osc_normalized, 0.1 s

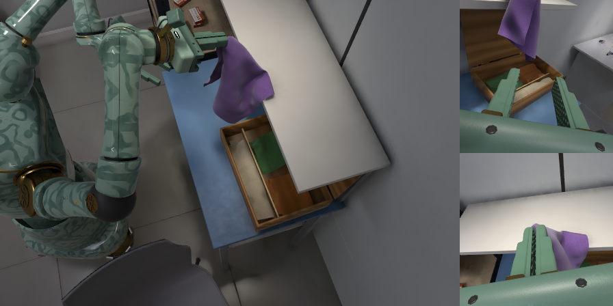R 653 -223 518, 92 2 -38, 2 -100 0, 2. L 533 -113 334, 56 -80 -21, -82 -57 0, 40. Base. Camera 437 -703 1144, 18 35 -92, 89 -45 0

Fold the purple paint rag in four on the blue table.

[0.000, 0.000, 0.000, 0.000, 0.000, 0.000, 0.97, 0.000, 0.000, 0.000, 0.000, 0.000, 0.000, 0.26, 0.000, 0.000, 0.000]
